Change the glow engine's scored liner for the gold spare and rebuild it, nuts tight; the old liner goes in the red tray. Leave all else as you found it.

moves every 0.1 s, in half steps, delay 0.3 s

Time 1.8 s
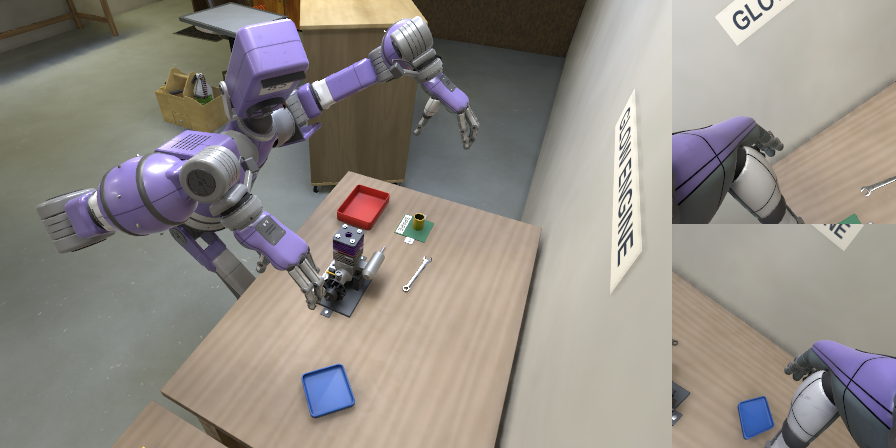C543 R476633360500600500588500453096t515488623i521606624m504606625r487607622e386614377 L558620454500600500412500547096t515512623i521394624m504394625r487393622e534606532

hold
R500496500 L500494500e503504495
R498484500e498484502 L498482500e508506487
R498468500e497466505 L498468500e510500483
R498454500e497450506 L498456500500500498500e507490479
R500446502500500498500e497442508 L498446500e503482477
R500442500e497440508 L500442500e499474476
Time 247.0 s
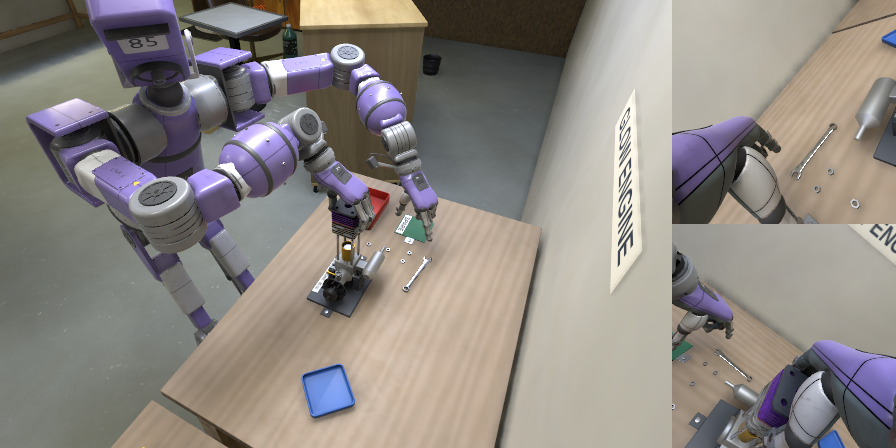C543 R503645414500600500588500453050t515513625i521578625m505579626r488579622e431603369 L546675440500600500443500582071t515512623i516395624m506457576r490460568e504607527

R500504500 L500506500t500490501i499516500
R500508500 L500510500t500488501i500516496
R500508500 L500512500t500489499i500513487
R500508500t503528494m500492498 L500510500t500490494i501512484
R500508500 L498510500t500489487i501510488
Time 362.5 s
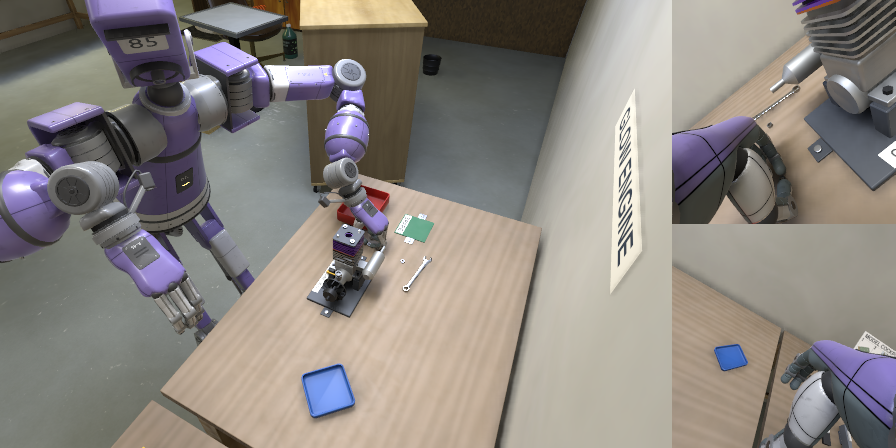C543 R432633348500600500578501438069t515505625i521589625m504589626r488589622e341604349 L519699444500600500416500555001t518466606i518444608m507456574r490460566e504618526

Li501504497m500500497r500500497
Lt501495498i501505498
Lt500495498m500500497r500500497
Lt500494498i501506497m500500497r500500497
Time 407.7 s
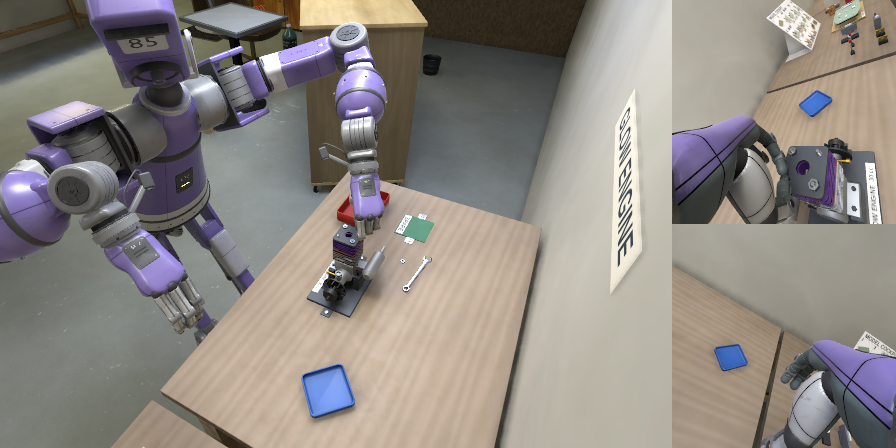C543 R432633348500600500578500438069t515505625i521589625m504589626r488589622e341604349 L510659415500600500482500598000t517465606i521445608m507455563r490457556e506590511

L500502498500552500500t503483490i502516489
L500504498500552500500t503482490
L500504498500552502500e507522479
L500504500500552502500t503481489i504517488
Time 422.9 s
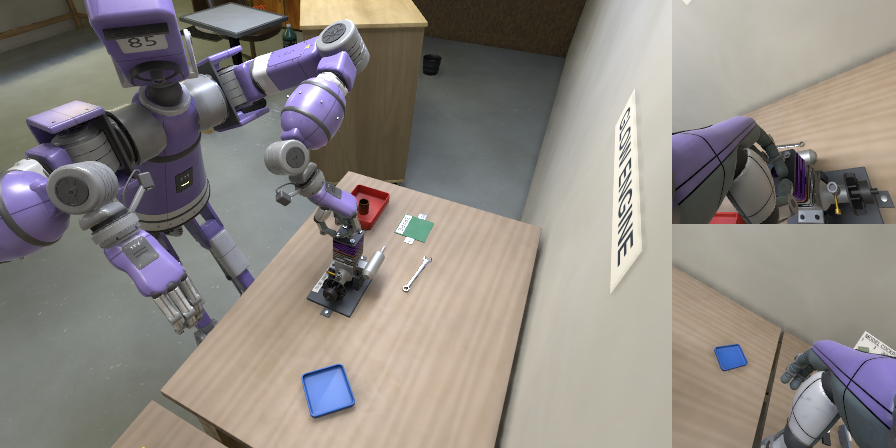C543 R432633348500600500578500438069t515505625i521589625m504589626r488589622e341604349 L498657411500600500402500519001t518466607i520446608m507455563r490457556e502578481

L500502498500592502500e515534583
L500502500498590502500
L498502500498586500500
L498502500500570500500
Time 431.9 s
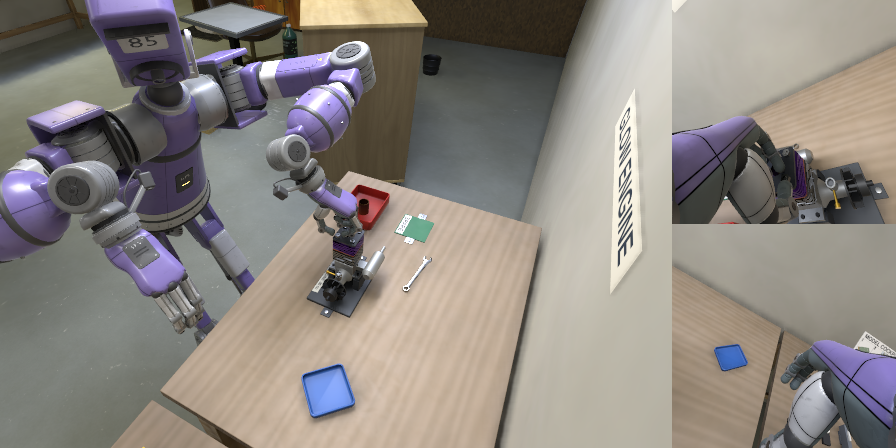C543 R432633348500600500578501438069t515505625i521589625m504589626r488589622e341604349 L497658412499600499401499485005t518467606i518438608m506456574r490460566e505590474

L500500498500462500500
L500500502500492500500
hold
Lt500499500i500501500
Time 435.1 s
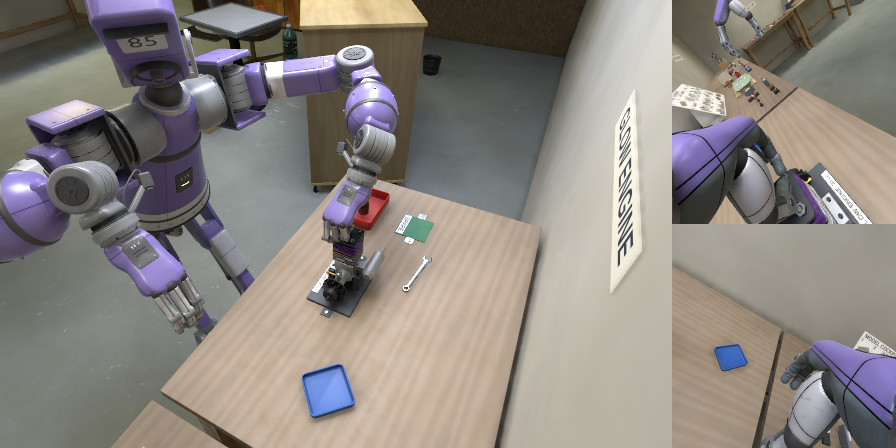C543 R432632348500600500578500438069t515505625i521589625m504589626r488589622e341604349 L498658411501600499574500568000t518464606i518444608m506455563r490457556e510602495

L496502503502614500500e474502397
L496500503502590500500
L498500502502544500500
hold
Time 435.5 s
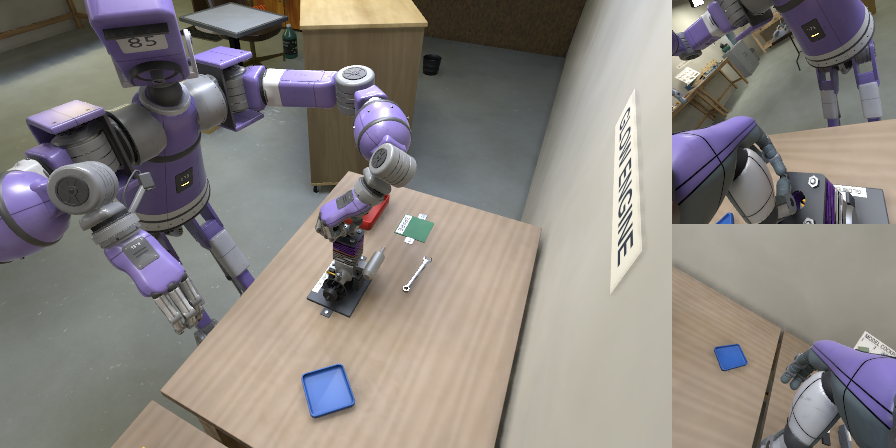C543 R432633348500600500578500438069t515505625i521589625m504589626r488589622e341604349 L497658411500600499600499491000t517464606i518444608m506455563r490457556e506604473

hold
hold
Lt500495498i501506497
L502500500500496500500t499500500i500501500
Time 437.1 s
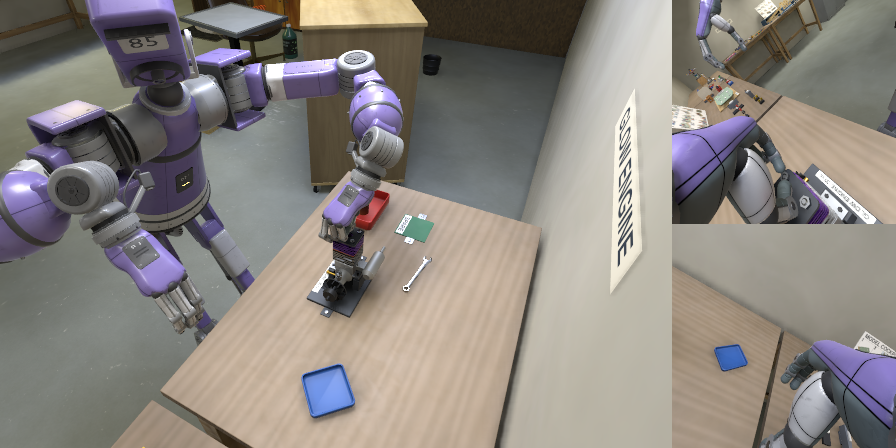C543 R432633348500600500578501438069t515505625i521589625m504589626r488589622e341604349 L498658411501600501558499581005t518467607i518439609m506456564r490458557e509598503

L498500502500430502500m500501505r500501504e493474507
L496500503500430502500r500501503e500504502
L498500500500420500500e509532493
L502500500500410498500r500500501
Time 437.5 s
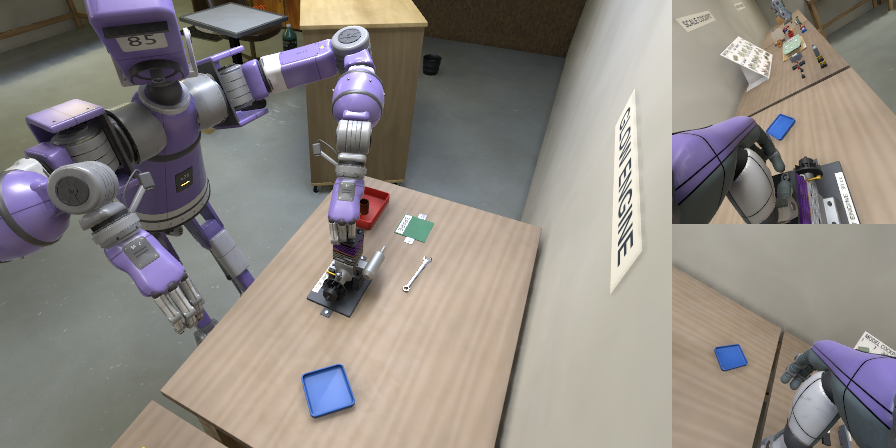C543 R432633348500600500578501438069t515505625i521589625m504589626r488589622e341604349 L498658412501600500504500600005t518467607i518439608m506456572r490459564e506588507

L502496500498400498500
L500498500498390500500
L498500500500388500500
L498502500502384500500e488486383
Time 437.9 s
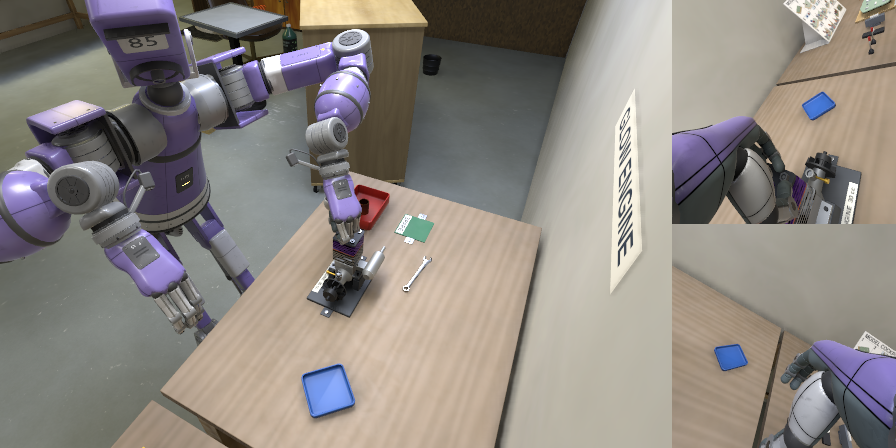C543 R432632348500600500578500438069t515505625i521589625m504589626r488589622e341604349 L498658412500600501447499585004t518467607i518438608m506457574r490460566e508592501

L498500500502382498500e480482382
L498500498502384498500e473490391
Re502502500 L496504499502386500500e462478400
L496506501502386502500e453464409
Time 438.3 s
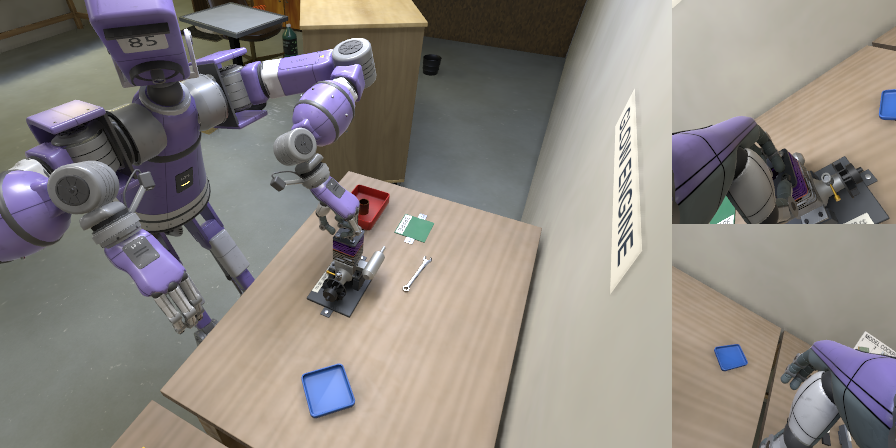C543 R432632348500600500578500438069t515505625i521589625m504589626r488589622e341604349 L498658412499600499402500520004t518467607i518438608m506457574r490460566e506590480

L498502500502410500500e459466433
L498500500502454500500
L500500500
hold
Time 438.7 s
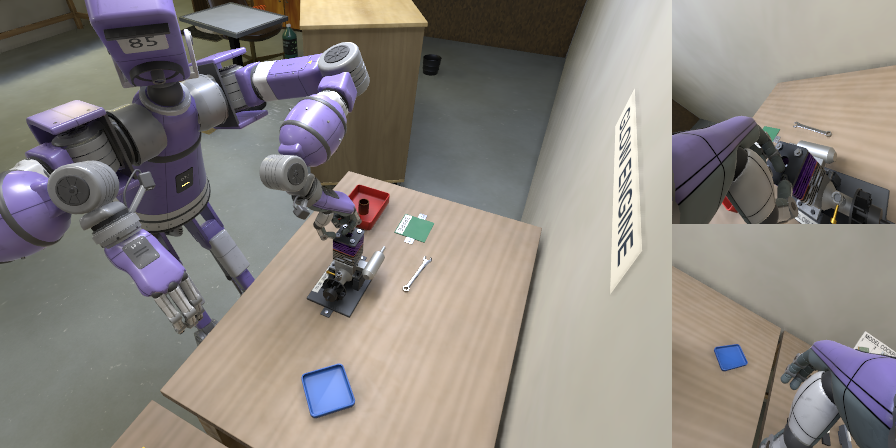C543 R432632348500600500578500438069t515505625i521589625m504589626r488589622e341604349 L497658412500600500422500437004t518467607i518438608m506457574r490460566e498584462

hold
L500500500500502500500t500496500i500505500
L500502500500504500500
Lt500496500i500505500
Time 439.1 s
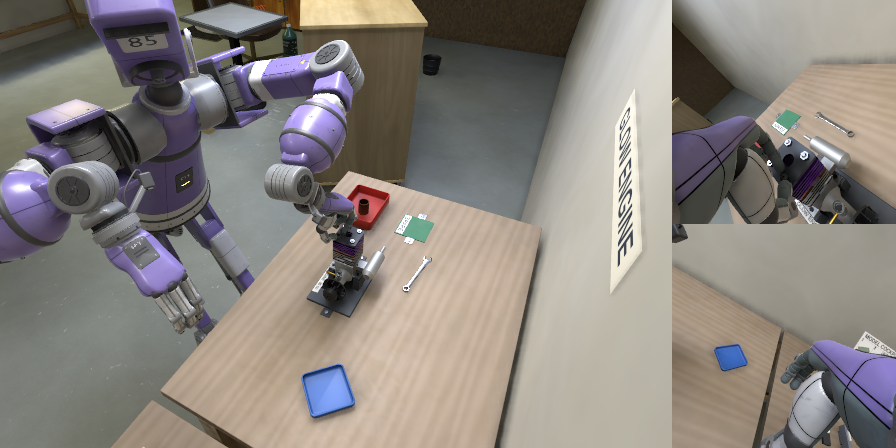C543 R432633348500600500578501438069t515505625i521589625m504589626r488589622e341604349 L497658412500600500426500433004t518467607i518438608m506457574r490460566e497584461

L502500502500504500500t500502500i501505500
L502500502500516500500t500501499i500502499
L502502502500532500500t501496497i501504497m500500498r500500498
L502502500500564500500t501491495i501506495m500500497r500500497e509482533
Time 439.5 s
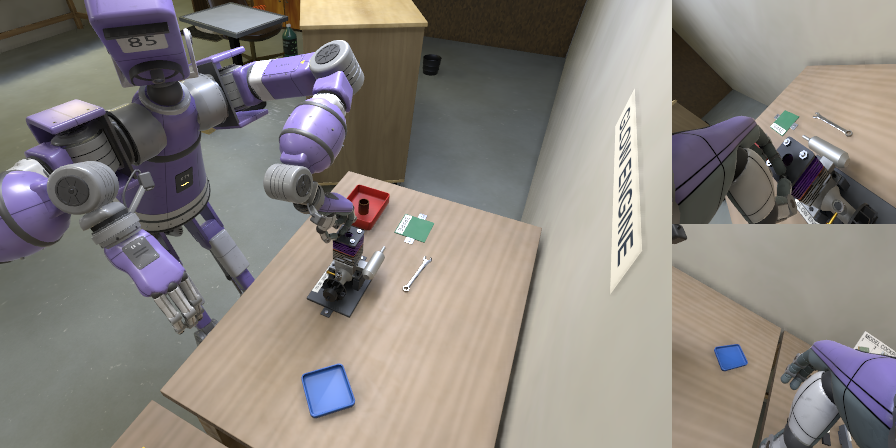C543 R432633348500600500578500438069t515505625i521589625m504589626r488589622e341604349 L497658412500600500424500435000t518465607i518444608m506457574r490460566e497584462

L502500500500594500500i502507496m500500497r500500497
L502500500500610502500t501490495i502508496m500500497r500500497
L504500499500612502500m500500497r500500497e527494593
L502500498498614500500m500500497r500500497
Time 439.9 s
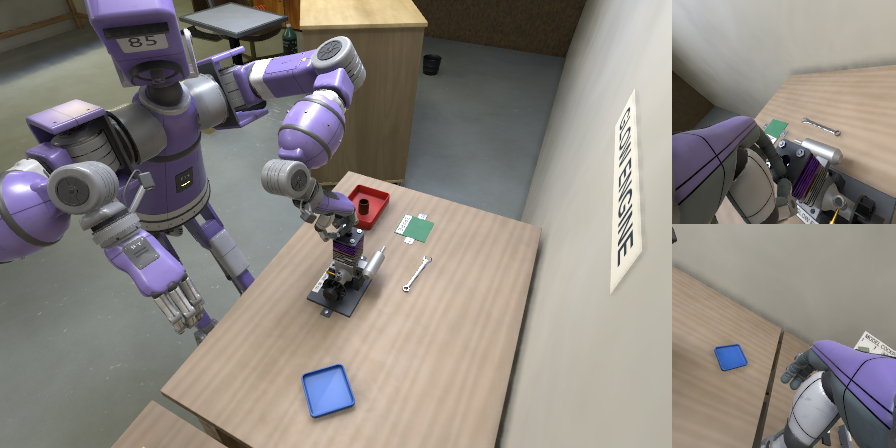C543 R432633348500600500578501438069t515505625i521589625m504589626r488589622e341604349 L497659412500600500407500464000t518465606i519444607m506457572r490460564e500581469

L502500498500614500500m500500497r500500497e518506605
L502500498500612500500
L500500498500608500500t501491496i500509495m500500497r500499497e506512590
L500500498500596502500
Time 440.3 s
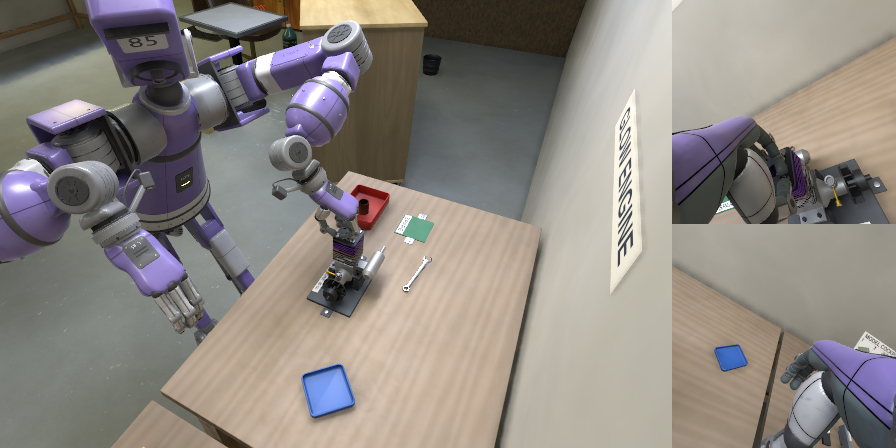C543 R432633348500600500578500438069t515505625i521589625m504589626r488589622e341604349 L498659412500600500410500544000t518465606i520444608m506457568r490460560e505581490

L500500500500580502500
L500502500500570500500m500499498r500499499
L502502498500568500500e506520513
L502500498500566500500e514550512
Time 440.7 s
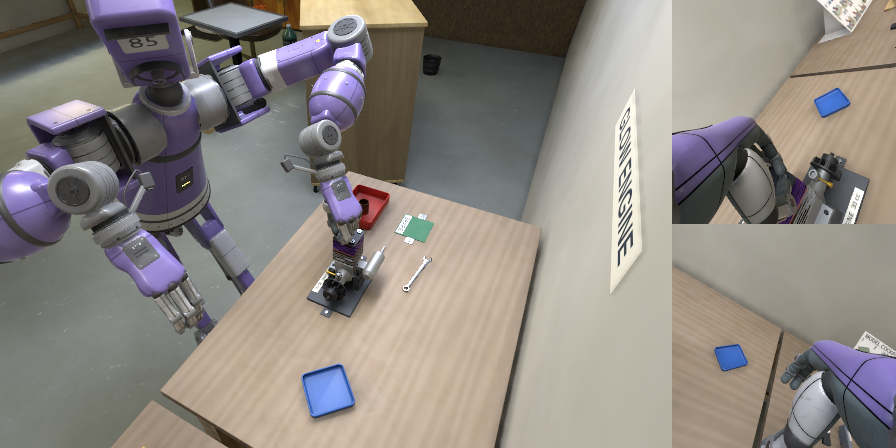C543 R432633348500600500578501438069t515505625i521589625m504589626r488589622e341604349 L498659412500600501464499593000t518464606i518444608m507457565r490459557e505583504

L502500498500566500500e519572507
L500502500500572500500
L500502500500582500500
L500502498500590500500
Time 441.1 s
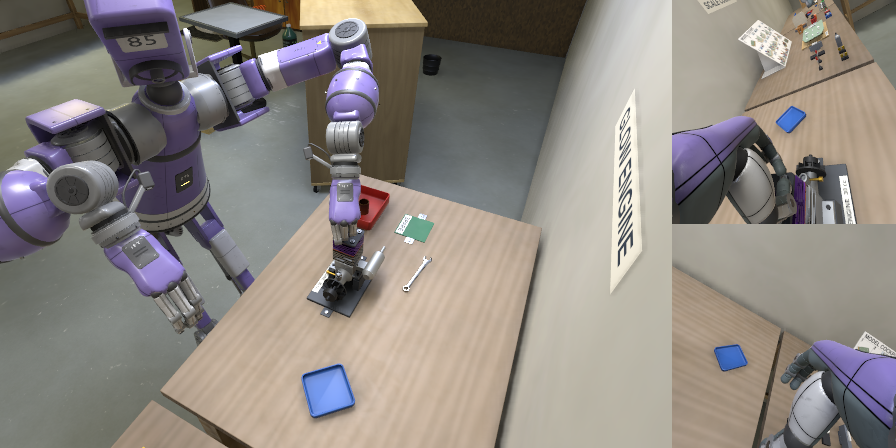C543 R432633348500600500578501438069t515505625i521589625m504589626r488589622e341604349 L498659411500600500512500599000t518465606i519444608m507456563r490458556e508592506

L498502498500600500500e507534430
L498502500500610500500
L498502500502614500500e494518398
L498500500502612500500
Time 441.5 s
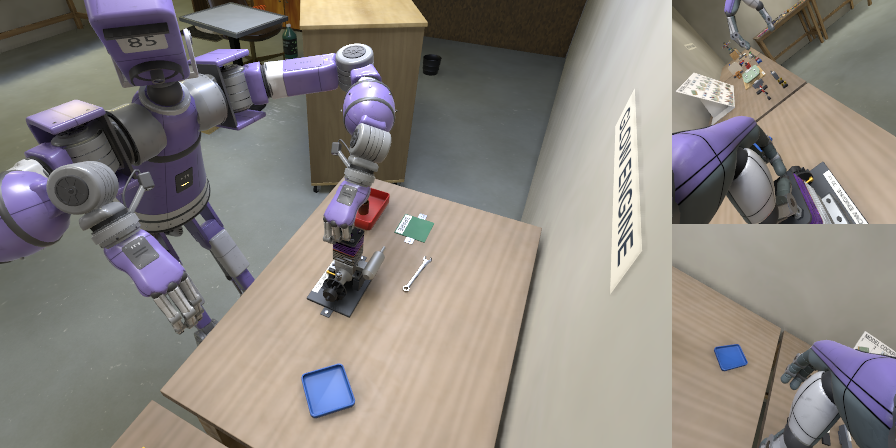C543 R432632348500600500578500438069t515505625i521589625m504589626r488589622e341604349 L498659411501600500566500576000t518464606i518444608m507456563r490458556e510602497

L498500500500614500500e478504396
L496500503500610500500
L498500502502574498500
hold
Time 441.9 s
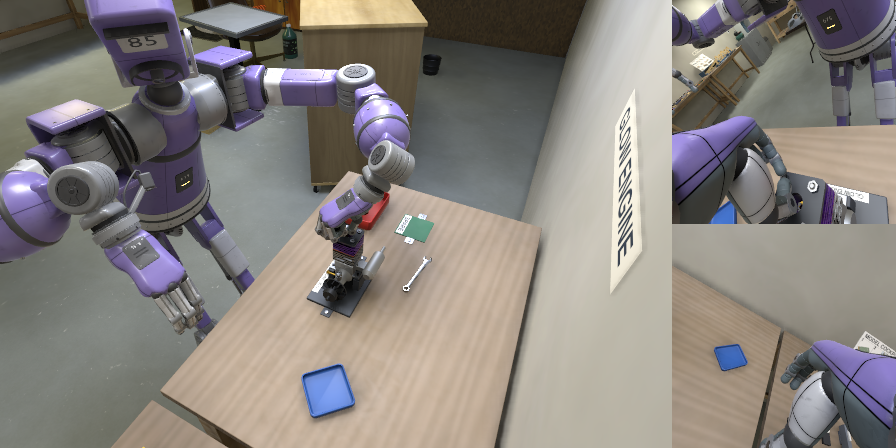C543 R432633348500600500578501438069t515505625i521589625m504589626r488589622e341604349 L497659411500600500600500504000t518464606i518444608m507456563r490458556e507605476

hold
L500500500500500500500
hold
hold
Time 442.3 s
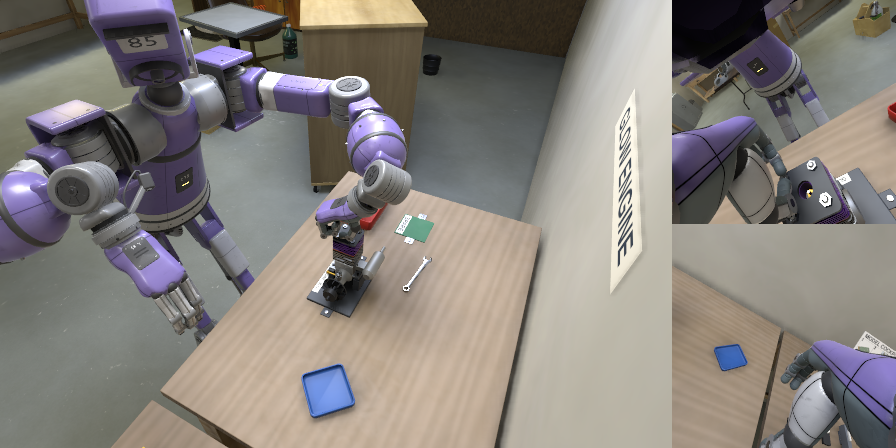C543 R432633348500600500578500438069t515505625i521589625m504589626r488589622e341604349 L497658411500600500592500462000t518465607i519444608m507456563r490458556e505605468

L502500500t501493496i502507495r500499500
L502500500500496500500t500497499i500503499
L502500500500488500500t500501500i500499500r500501500
L504498499500472500500t500502500r500501500e507494521
L504498499500438500500t500503500i500498500
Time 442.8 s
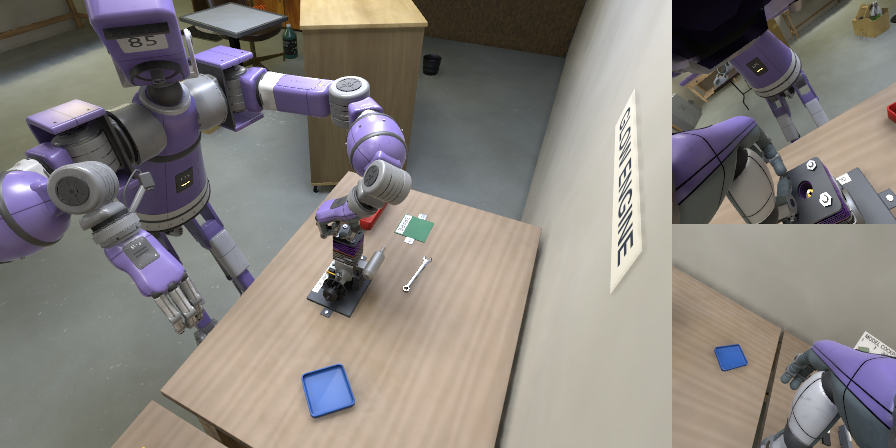C543 R432633348500600500578500438069t515505625i521589625m504589626r488589622e341604349 L497658411500600500592500462000t518465606i519444608m507456563r490457556e505605468

L504496499500406498500t500503500i500498500e523494584
L504498501500390500500i499497499
L504498501498384500500e515488613
L502498502498384500500
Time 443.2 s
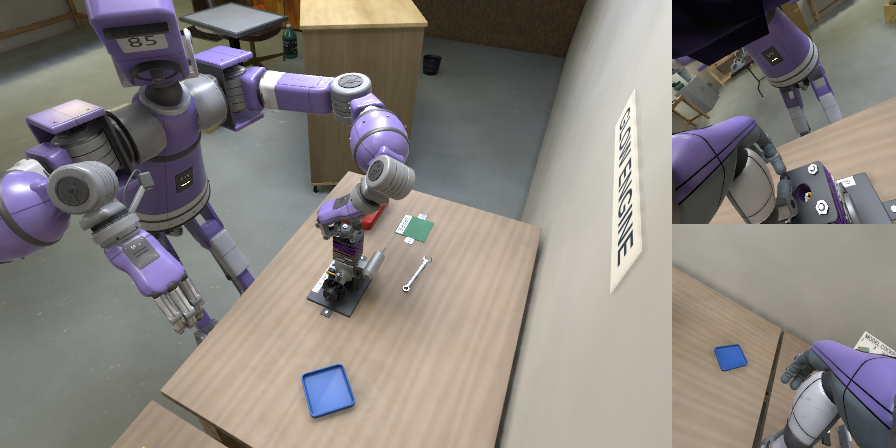C543 R432633348500600500578501438069t515505625i521589625m504589626r488589622e341604349 L497658411501600500600499502004t518467606i518442608m507456563r490458556e508604478

L502498502498386500500t500499500i500499500m500501505r500501504e498470593
L500500502498396500500m500500506r500501505e492454574
L500498502498412500500m500500507r500501505
L500498502498420500500m500500506r500501506e486444528
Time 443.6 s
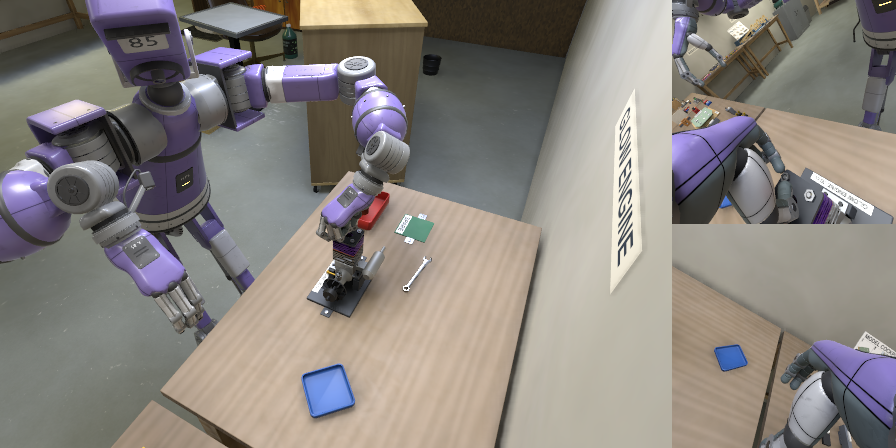C543 R432632348500600500578500438069t515505625i521589625m504589626r488589622e341604349 L498658411501600501572498569006t518468606i518439608m507456563r490458556e510600499

L498500502498426502500m500501504
L496500503498430502500m500500502e491470507
L496502503500430500500m500500502e503512504
L500500500502420500500r500500501e511538494
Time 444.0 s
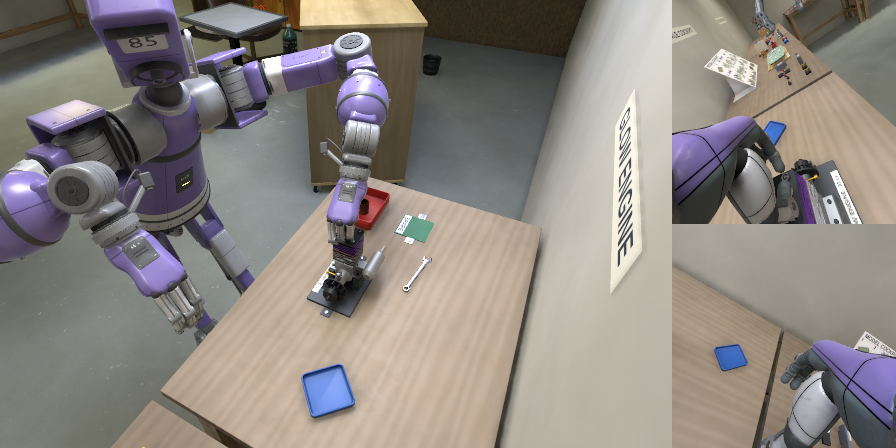C543 R432632348500600500578500438069t515505625i521589625m504589626r488589622e341604349 L498658412501600501517499599005t518467606i518439608m507457572r490460564e507589507

L502496500500410500500
L502502500498400500500
L500496498498392498500
L498500500500388498500
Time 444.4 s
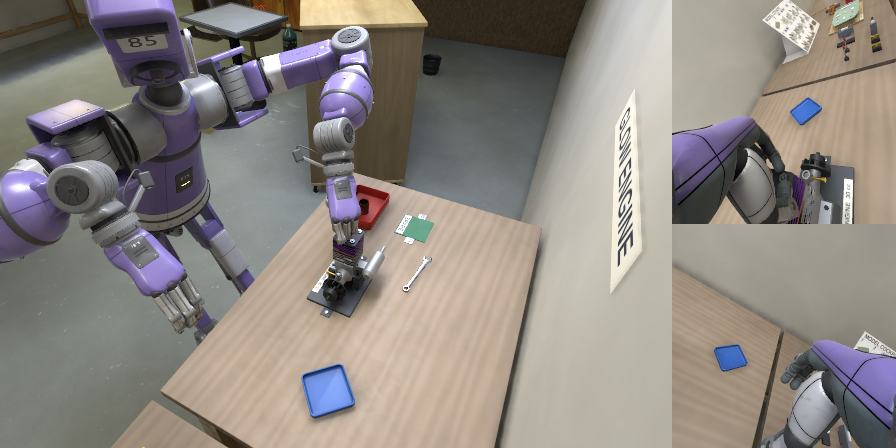C543 R432633348499600500578501438069t515505625i521589625m504589626r488589622e341604349 L498658412499600501455498589004t518467606i518439608m507457574r490460566e508593505

L496500501502384498500e488480383
L498500500502386500500e478480386
L498500500502386500500e471484393
Re500500498 L496504501502386502500e460470398
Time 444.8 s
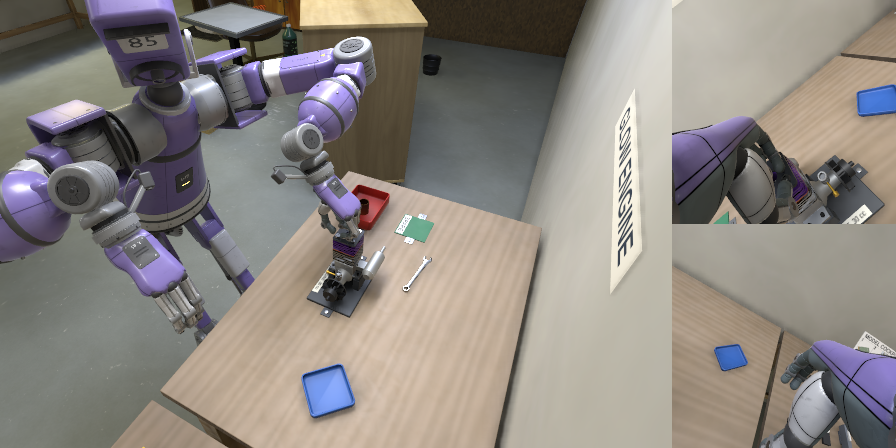C543 R432633348500600500578501438069t515505625i521589625m504589626r488589622e341604349 L497658412499600499405500530004t518467606i518439608m507457574r490460566e507591486

L496506501504384499500e449456404
L498502498502410500500e457462433
L498500498500454500500
hold
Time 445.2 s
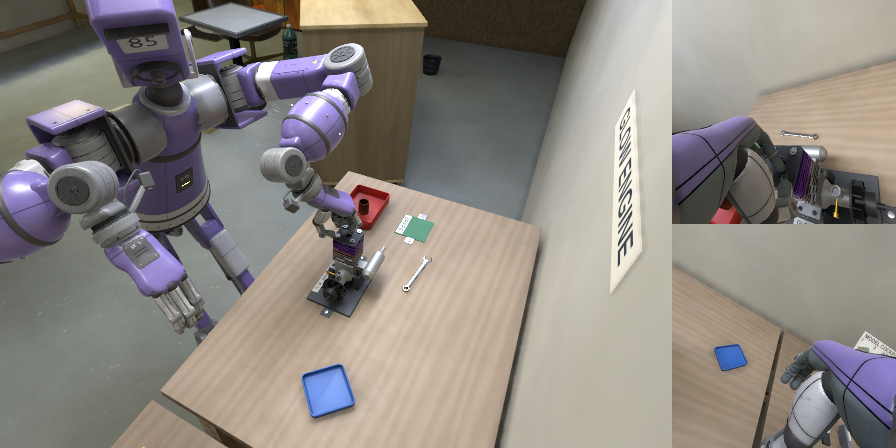C543 R432632348499600500578501438069t515505625i521589625m504589626r488589622e341604349 L497658412499600499409499459004t518467606i518439608m507457574r490460566e500585465

hold
hold
L502500500t500495500i501505500
L504500501502502500500
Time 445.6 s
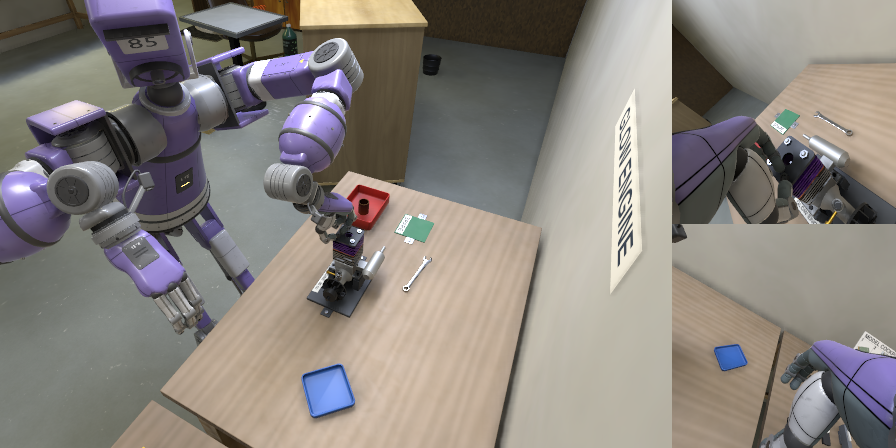C543 R432632348500600500578500438069t515505625i521589625m504589626r488589622e341605349 L497659412500600500425500433004t518467606i518439608m507457574r490460566e497583461

Li501505500
L502502500500506500500t500502500i500505500
L502502500500516500500t500502499i500501500
L502502502500532500500t500498498i500503498m500500499r500500499
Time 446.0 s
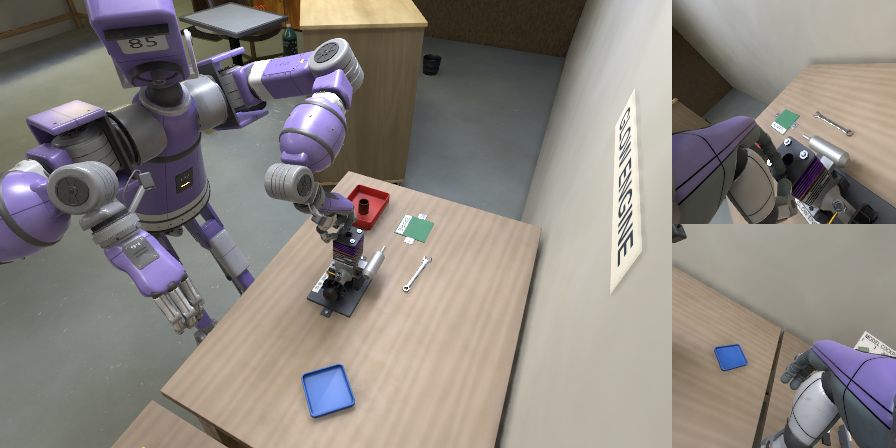C543 R432633348500600500578500438069t515505625i521589625m504589626r488589622e341605349 L497658412500600500425500434000t518465607i519443608m507457574r490460566e497583461

L502502500500564500500t500496498m500500497r500500498e511482537
L502500500500594500500t500495498i500503498r500500497
L502500500500612500500m500500497r500500497e523482578
L502502500500614500500t501495498i501505498m500500497
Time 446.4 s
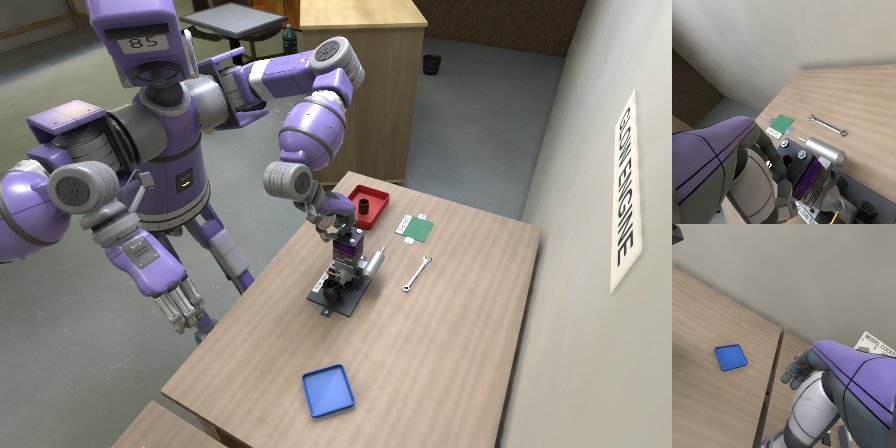C543 R432633348500600500578501438069t515505625i521589625m504589626r488589622e341604349 L497659412500600500415500448000t518466606i519445608m507457574r490460566e498582465

L502502500500612500500t501494498m500500497r500499498e524498600
L502502500498614502500i501506497m500500497r500499498
L502502500500614502500t500493497m500500497r500499497e517516609
L502502500500608500500t501492496i502507496
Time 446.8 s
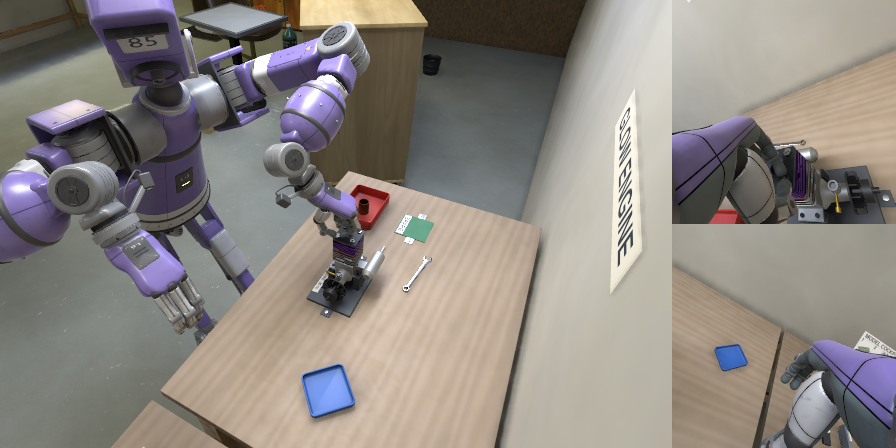C543 R432633348500600500578501438069t515505625i521589625m504589626r488589622e341604349 L498659412501600501403500524000t518465606i519445608m507457570r490460562e503579483

L502502500500596500500i502508496m500499498r500499498e501506566
L500502500498578502500
L500502500500570502500t501491496i501510495m500499498r500499498
L500502500500566502500e504516516
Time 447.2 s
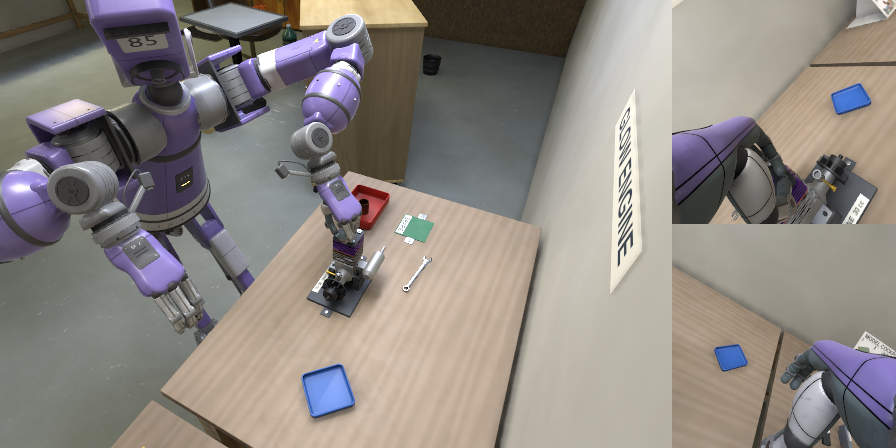C543 R432633348500600500578500438069t515505625i521589625m504589626r488589622e341604349 L498659412501600501450500587000t518465606i520444608m507457566r490459559e505582501

L502502498500564502500e515548518
L500502498498564502500i499510494m500500498r500499499e520572513
L500502500500568502500
L502502500500576500500
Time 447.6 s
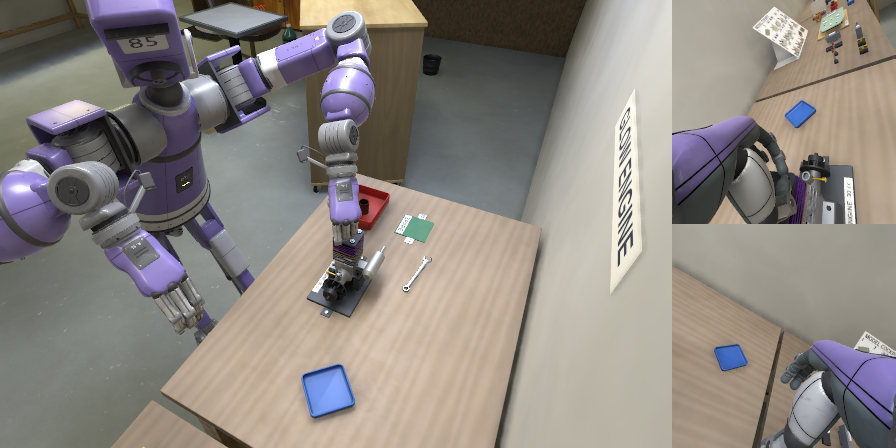C543 R432633348500600500578501438069t515505625i521589625m504589626r488589622e341605349 L498658411501600501498499600000t517464606i522444608m507455564r490458557e506586505

L502504498500586502500
L500504500500596502500
L500504500500608502500e504534413
L500504500502612502500
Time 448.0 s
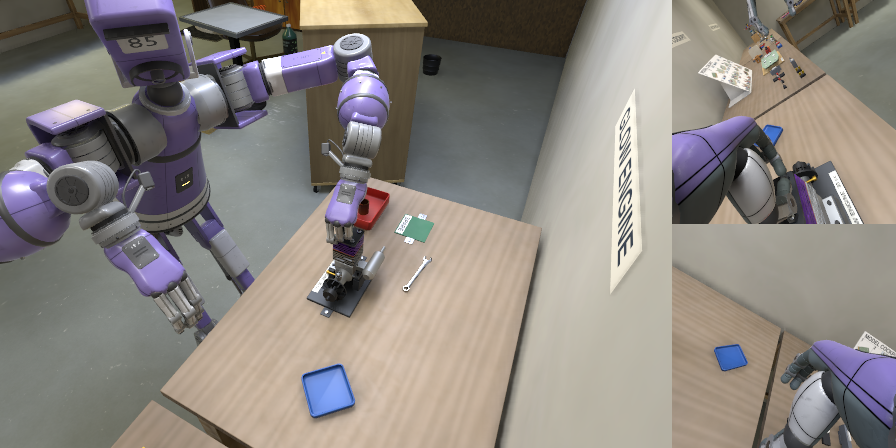C543 R432633348500600500578500438069t515505625i521589625m504589626r488589622e341604349 L498658411501600500549499587000t518464607i518444608m507455563r490457556e509598502

L498502500502614502500
L498502500502616502500e479510390
L498502502502614502500
L498502502502582502500
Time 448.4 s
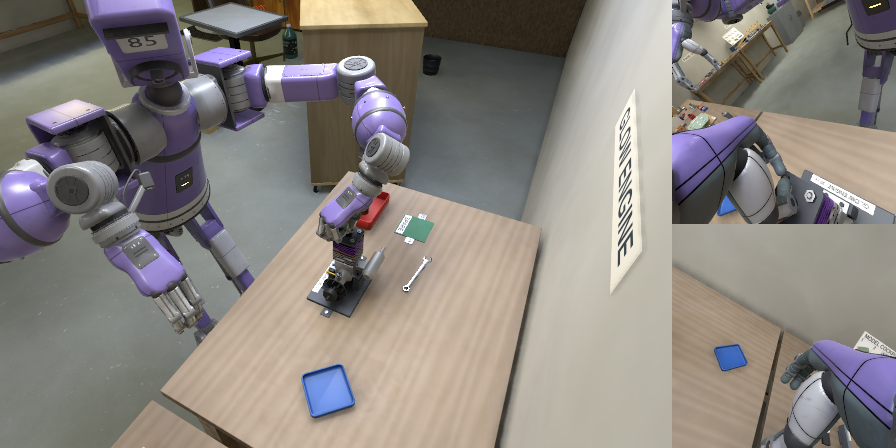C543 R432633348500600500578500438069t515505625i521589625m504589626r488589622e341604349 L497658411501600499596499529000t518464607i518444608m507455562r490457556e509604483

L500502500502536502500
hold
hold
L502502500t500493496i502509494r500500499
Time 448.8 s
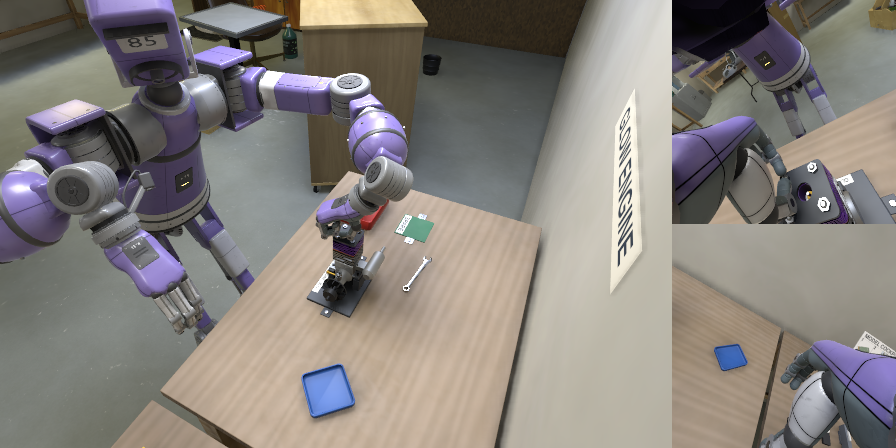C543 R432633348500600500578500438069t515505625i521589625m504589626r488589622e341604349 L497658411500600500593500463000t518464607i519444608m507455562r490457556e505605469

L502502500500498500500t500497499i501504498
L504500499500488500500t500501500i500500501r500500501
L504500499502472500500i500499500r500500501e506496517
L504498499502436500500t500503500i499498500
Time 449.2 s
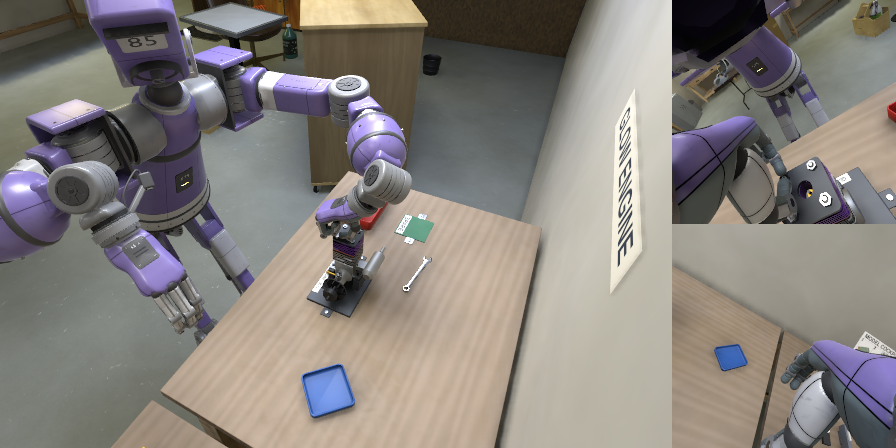C543 R432633348500600500578500438069t515505625i521589625m504589626r488589622e341604349 L497658411500600499593500463000t518464606i519444608m507455562r490457556e505605469

L504498499500404502500t500503500i500498499e523494582
L504496501498386502500t500503500i500498500
L504496501500382502500t500501500i500498500e514484607
L502498500500384502500
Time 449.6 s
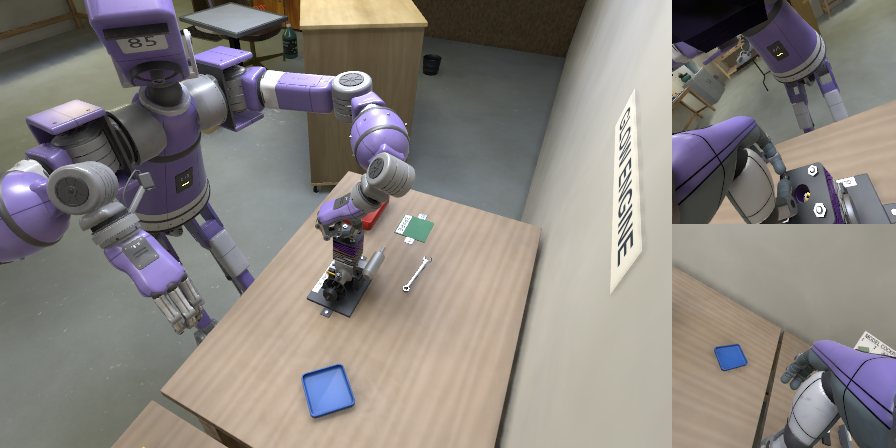C543 R432633348500600500578501438069t515505625i521589625m504589626r488589622e341604349 L497658411501600500600499502004t518467606i518441608m507455562r490457557e508604478

L500498500498384502500
L500498502498396502500m500501505r500502504e492460576
L500496502498406502500m500502507r500501505e489440550
L500498500498418502500m500502507r500501505
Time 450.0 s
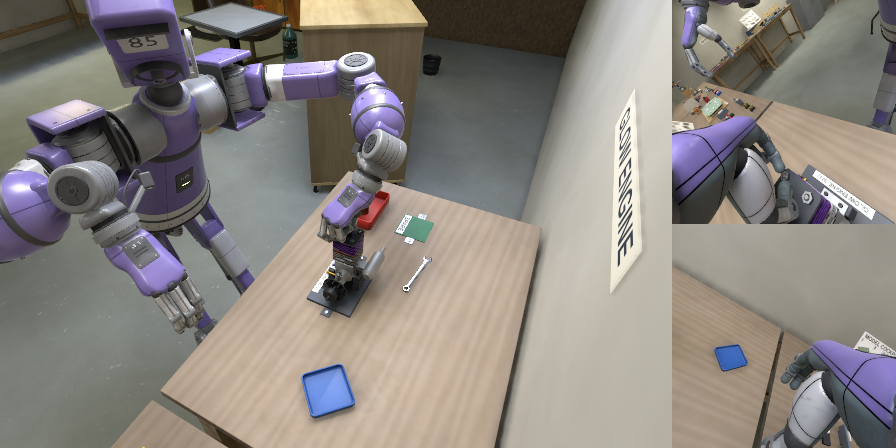C543 R432633348500600500578501438069t515505625i521589625m504589626r488589622e341604349 L498658411502600501567498575005t518468606i518439608m507455562r490457557e509600499

L498500500498424502500m499500506r500501505
L498502502500430502500m499499505e490466503
L498500502500432500500r500501503e498498500
Re500500500 L498500502500422500500e510536497
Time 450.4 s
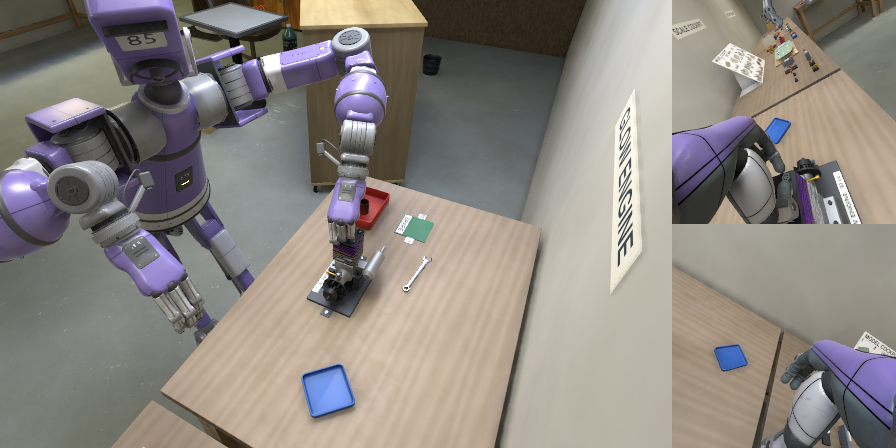C543 R432633348500600500578501438069t515505625i521589625m504589626r488589622e341604349 L498658412500600500511500599004t518467606i518439608m507458571r490459563e507589506

L502498502500410500500
L504496499498400498500
L500502498500394498500
L498500498500386498500
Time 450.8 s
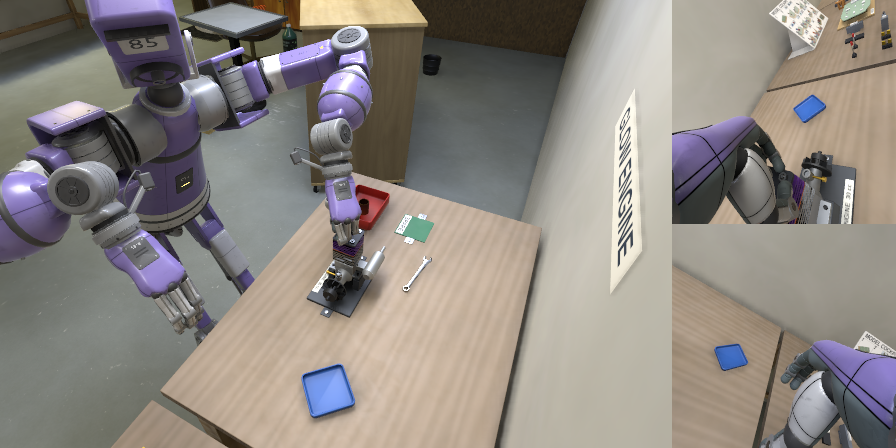C543 R432632348500600500578500438069t515505625i521589625m504589626r488589622e341604349 L498658412500600501457499590005t518467606i518439608m506457574r490460566e508591505

L496500501500384500500e489486386
L498500500502384500500e478482384
L498500500502384500500e473490391
Re500502498 L496504501502384500500e464480398
